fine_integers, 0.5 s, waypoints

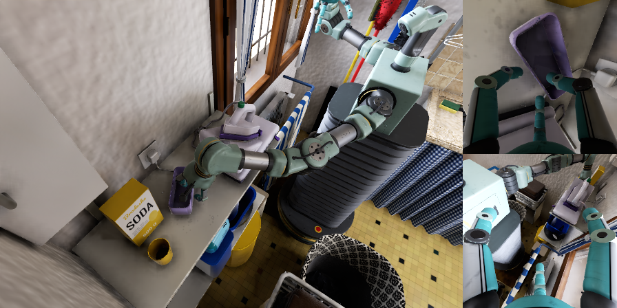R 351 -42 342, -32 79 -53, 95 22 -24, 142, tips 0 -82 147, 71 41 147, -71 41 147. L 443 762 66, 39 3 -92, 74 58 34, 51, tips 0 21 147, 35 -20 147, -34 -20 146. Camera 133 1030 739, 32 -53 -79, -84 -54 2
35073,-4197,34219,-14620,-16101,-5247,14210,0,-8181,14669,7068,4079,14675,-7068,4079,14675,44335,76183,6620,12685,24722,2971,5102,0,2119,14663,3467,-1986,14680,-3412,-1967,14648

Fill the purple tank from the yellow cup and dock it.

35086,-4207,34212,-14614,-16101,-5265,14210,0,-8180,14669,7068,4079,14675,-7068,4079,14675,44454,76219,4259,12671,24738,2963,5130,0,2060,14658,3461,-1994,14670,-3428,-1964,14641
